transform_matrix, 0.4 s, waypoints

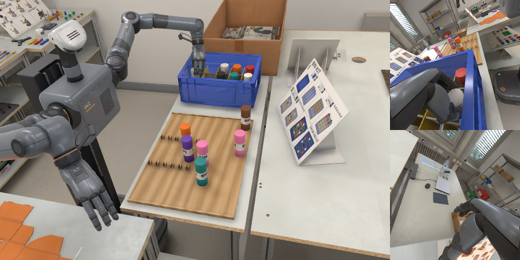R 481 -479 1229, -1 1 -100, 87 -49 -1, 96, tips 17 -13 122, 29 106 123, 6 107 125, -18 107 121. L 324 576 1028, -14 -12 -98, -59 80 -1, 36, tips 16 -19 124, 26 -72 125, 6 -71 124, -13 -42 57. Camera 957 -864 1895, -33 70 -63, 93 36 -8
right matrix: 0.491 0.871 -0.005 0.481 0.871 -0.491 0.005 -0.479 0.002 -0.007 -1.000 1.229; gripper: 0.096; thumb: 0.017 -0.013 0.122; index: 0.029 0.106 0.123; middle: 0.006 0.107 0.125; ring: -0.018 0.107 0.121
left matrix: -0.793 -0.593 -0.140 0.324 -0.582 0.805 -0.115 0.576 0.181 -0.010 -0.983 1.028; gripper: 0.036; thumb: 0.016 -0.019 0.124; index: 0.026 -0.072 0.125; middle: 0.006 -0.071 0.124; ring: -0.013 -0.042 0.057

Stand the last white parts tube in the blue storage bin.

right matrix: 0.488 0.873 -0.007 0.481 0.873 -0.488 0.001 -0.479 -0.003 -0.007 -1.000 1.229
left matrix: -0.794 -0.593 -0.135 0.324 -0.585 0.805 -0.097 0.576 0.167 0.002 -0.986 1.016; gripper: 0.021; thumb: 0.018 -0.037 0.120; index: 0.025 -0.062 0.123; middle: 0.006 -0.063 0.122; ring: -0.013 -0.041 0.057
